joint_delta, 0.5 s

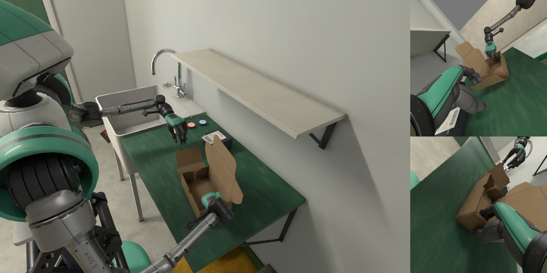R joints 6 35 -11 98 70 -67 -78, 443 -215 38, 28 1 -96, 16 99 6, 3, tips 15 37 124, 25 55 125, 5 56 125, -10 43 57, -22 41 53. L joints 30 35 -23 76 105 -76 -80, 491 153 129, 6 -48 -88, -10 87 -48, 52, tips 15 -13 124, 24 -81 126, 6 -81 125, -10 -40 66, -22 -39 60. Torso joints 371. Base. Camera 99 -642 807, 45 67 -59, 84 -53 5

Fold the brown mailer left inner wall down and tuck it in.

R499497497487501501491497t503529487i496487494m500489494r500500500l500501499 L474436522335524499338500t500500500m500500500r500500500l500500500 B500500500
